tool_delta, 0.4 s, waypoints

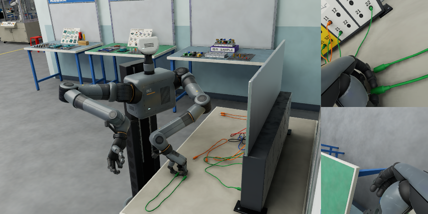R -228 716 1079, 36 23 -90, -58 81 -2, 36, tips 17 20 124, 26 73 124, 6 73 125, -13 40 67. L 38 924 1280, 2 100 0, -96 2 27, 2, tips 18 -32 106, 25 -56 107, 6 -44 73, -13 -40 65. Base. Camera 921, -2 39 92, 100 6 0

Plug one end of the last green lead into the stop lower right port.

R458480490504494500499t500500500i500501500m500500500r500500500 L497495479500500506498t501492498i499508497m500500495r500500496 B500500500
